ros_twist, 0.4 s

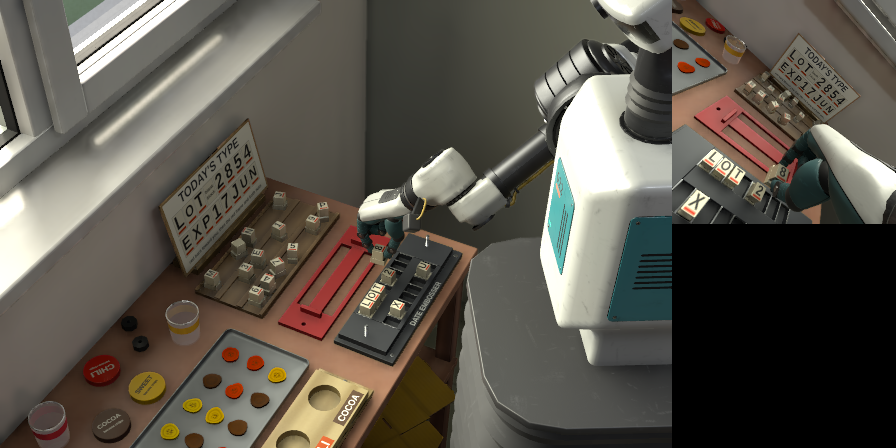R 242 -434 88, 0 -3 -100, 90 -43 2, 7, tips 15 30 124, 16 60 125, 7 45 63, -10 42 56, -22 42 51. Base. Camera 333 821 1275, -1 -74 -67, -100 2 -1

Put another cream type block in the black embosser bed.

twist: {linear: {x: -0.053, y: -0.011, z: -0.059}, angular: {x: 0.02, y: -0.03, z: -0.12}}
gripper: {position: 0.000}
thumb: {thumb_x: 0.000, thumb_y: 0.000, thumb_z: 0.000}
index: {index_x: 0.000, index_y: 0.000, index_z: 0.000}
middle: {middle_x: 0.000, middle_y: 0.000, middle_z: 0.000}
ring: {ring_x: 0.000, ring_y: 0.000, ring_z: 0.000}
little: {little_x: 0.000, little_y: 0.000, little_z: 0.000}
cmd_vel: {linear: {x: 0.000, y: 0.000}, angular: {z: 0.000}}
